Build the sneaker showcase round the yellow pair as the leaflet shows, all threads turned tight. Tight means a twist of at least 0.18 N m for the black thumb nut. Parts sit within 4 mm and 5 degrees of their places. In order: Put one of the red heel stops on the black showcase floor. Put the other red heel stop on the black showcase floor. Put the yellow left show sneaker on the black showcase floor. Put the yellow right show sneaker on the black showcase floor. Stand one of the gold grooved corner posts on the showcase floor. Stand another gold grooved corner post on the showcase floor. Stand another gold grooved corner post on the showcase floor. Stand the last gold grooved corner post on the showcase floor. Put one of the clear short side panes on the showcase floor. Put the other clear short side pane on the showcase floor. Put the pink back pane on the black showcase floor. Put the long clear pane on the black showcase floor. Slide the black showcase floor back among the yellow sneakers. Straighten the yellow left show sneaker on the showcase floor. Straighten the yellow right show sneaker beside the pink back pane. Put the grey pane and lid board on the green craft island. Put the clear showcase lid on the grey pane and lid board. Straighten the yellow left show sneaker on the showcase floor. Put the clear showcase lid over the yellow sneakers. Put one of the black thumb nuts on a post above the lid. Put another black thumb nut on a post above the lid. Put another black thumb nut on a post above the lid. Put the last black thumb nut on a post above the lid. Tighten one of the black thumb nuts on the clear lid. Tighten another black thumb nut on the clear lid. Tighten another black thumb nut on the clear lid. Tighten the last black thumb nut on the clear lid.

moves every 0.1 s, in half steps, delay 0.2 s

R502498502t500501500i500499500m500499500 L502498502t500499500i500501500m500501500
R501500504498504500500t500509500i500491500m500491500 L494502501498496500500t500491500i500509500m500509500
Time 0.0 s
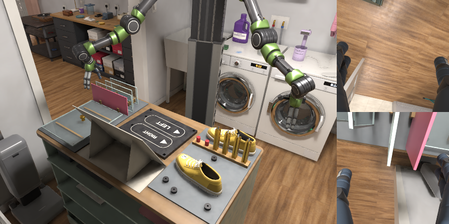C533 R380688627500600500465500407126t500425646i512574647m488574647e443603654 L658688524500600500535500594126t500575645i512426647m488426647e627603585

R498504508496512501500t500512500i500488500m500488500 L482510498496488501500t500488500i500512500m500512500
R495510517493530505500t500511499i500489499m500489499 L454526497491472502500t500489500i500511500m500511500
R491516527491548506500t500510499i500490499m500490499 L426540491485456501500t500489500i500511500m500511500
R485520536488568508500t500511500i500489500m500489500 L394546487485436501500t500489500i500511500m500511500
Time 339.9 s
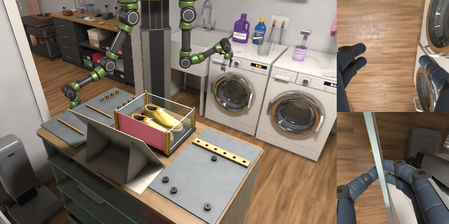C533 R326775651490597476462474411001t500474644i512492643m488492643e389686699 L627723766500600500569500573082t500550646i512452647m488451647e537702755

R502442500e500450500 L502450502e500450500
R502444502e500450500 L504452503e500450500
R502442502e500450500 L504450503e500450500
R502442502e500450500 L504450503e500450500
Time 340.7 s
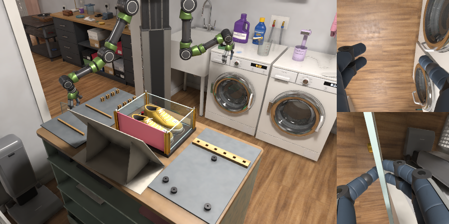C533 R326757651490597476462474411001t500474644i512492643m488492643e389668699 L627705766500600500569500573082t500550646i512452647m488451647e537684755

R500468502e495464497 L502476502e496468499
R502476502e496480497 L502486502e498482500
hold
hold
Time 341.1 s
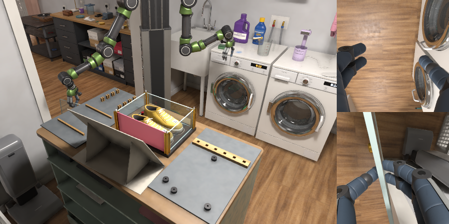C533 R326750651490597476462474411001t500474644i512492643m488492643e388659698 L627698766500600500569500573082t500550646i512452647m488451647e536676755

hold
R503484505500492500500
R505476505502480498500
R509466508504466499500
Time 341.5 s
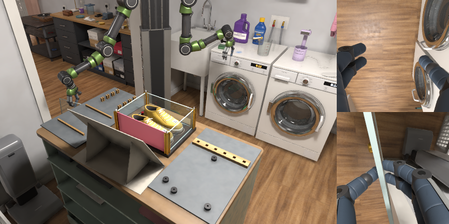C533 R326749651490597476462474411001t500474644i512492643m488492643e388658698 L627697766500600500569500573082t500550646i512452647m488451647e536675755

R511458508506454499500
R512450511508446500500
R513442509508438500500t500518495i500480483
R515434509510432500500
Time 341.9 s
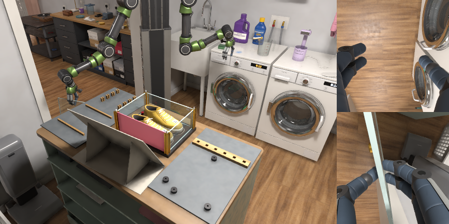C533 R327745652495597477478476405000t500474644i512492643m488492643e390660699 L627697766500600500569500573082t500550646i512452647m488451647e536675755

R515426509510426500500
R514416511512422502500
R512406511511420504500
R510398510511420506500
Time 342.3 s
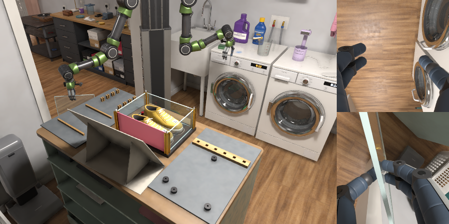C533 R329735653503598482518482403001t500474644i512491642m488492643e395663702 L627697766500600500569500573082t500550646i512452647m488451647e536675755

R511392508511420508500t500520494i500482485
R511382506511420508500
R511374508510420510500
R509366508508424512500
